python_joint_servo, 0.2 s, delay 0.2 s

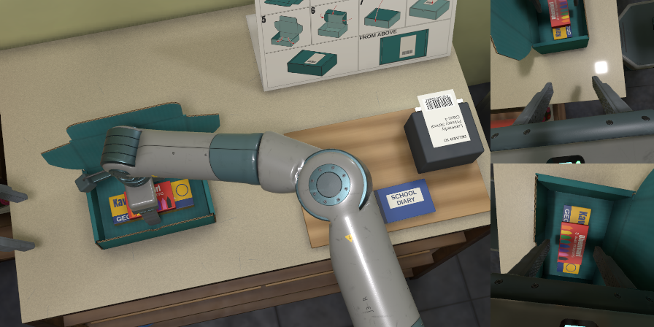R joints 102 -1 -109 72 -73 76 -23, 645 96 59, 0 0 -100, 100 3 0, 92. L joints 107 56 -107 93 -65 75 -56, 626 325 129, 1 -34 -94, -100 -2 0, 83. Torso joints 585. Base. Camera 255 -6 1324, 31 -7 -95, -22 -97 0
right.servo_j([1.772, -0.020, -1.905, 1.254, -1.274, 1.321, -0.393])
right.gripper.move(0.092)
left.servo_j([1.867, 0.982, -1.861, 1.627, -1.131, 1.314, -0.982])
left.gripper.move(0.083)
torso.move(0.585)
base.move(0.000, 0.000, 0.000)

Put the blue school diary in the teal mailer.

right.servo_j([1.870, 0.171, -1.866, 1.415, -1.243, 1.388, -0.427])
left.servo_j([1.867, 0.980, -1.861, 1.626, -1.130, 1.315, -0.981])
